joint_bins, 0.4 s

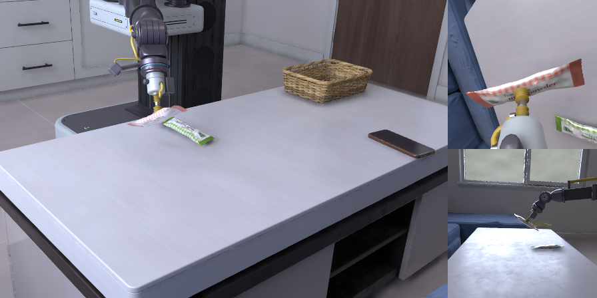R joints -63 82 118 118 0 -47 -113, 422 728 112, 26 51 -82, 1 -85 -52, 0. Torso joints 345. Camera 1067 1657 528, -62 -68 -40, -75 66 5

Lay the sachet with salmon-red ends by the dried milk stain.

142 125 129 129 128 80 117 0 128
